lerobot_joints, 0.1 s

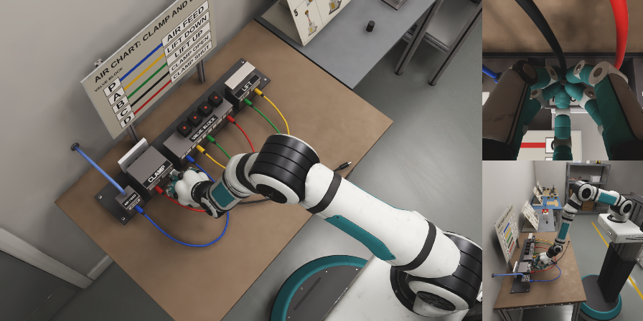R joints -15 65 100 22 -28 -44, 697 123 908, 68 0 -74, 60 59 55, 8, tips 0 -14 146, 15 -2 146, 6 9 144, -7 10 145, -9 -4 144. Torso joints 892. Base. Camera 240 367 2264, 25 -28 -93, -75 -66 0
{"j1.pos": -14.7, "j2.pos": 64.7, "j3.pos": 99.8, "j4.pos": 21.5, "j5.pos": -27.9, "j6.pos": -44.1, "grip.pos": 5, "thumb_x.pos": 0.0, "thumb_y.pos": -14.2, "thumb_z.pos": 146.4, "index_x.pos": 15.3, "index_y.pos": -1.8, "index_z.pos": 146.2, "middle_x.pos": 6.3, "middle_y.pos": 8.5, "middle_z.pos": 144.5, "ring_x.pos": -7.0, "ring_y.pos": 9.6, "ring_z.pos": 144.9, "little_x.pos": -9.2, "little_y.pos": -3.6, "little_z.pos": 144.2, "t1.pos": 891.6, "forward.pos": 0.0, "left.pos": 0.0, "turn_left.pos": 0.0}

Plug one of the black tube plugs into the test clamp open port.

{"j1.pos": -14.6, "j2.pos": 64.8, "j3.pos": 99.2, "j4.pos": 21.9, "j5.pos": -27.5, "j6.pos": -44.5, "grip.pos": 0, "thumb_x.pos": 0.0, "thumb_y.pos": -10.8, "thumb_z.pos": 144.8, "index_x.pos": 10.0, "index_y.pos": -2.7, "index_z.pos": 143.6, "middle_x.pos": 5.2, "middle_y.pos": 7.8, "middle_z.pos": 144.1, "ring_x.pos": -5.4, "ring_y.pos": 7.9, "ring_z.pos": 143.7, "little_x.pos": -8.5, "little_y.pos": -2.6, "little_z.pos": 144.0, "t1.pos": 891.6, "forward.pos": -0.1, "left.pos": 0.0, "turn_left.pos": 0.0}
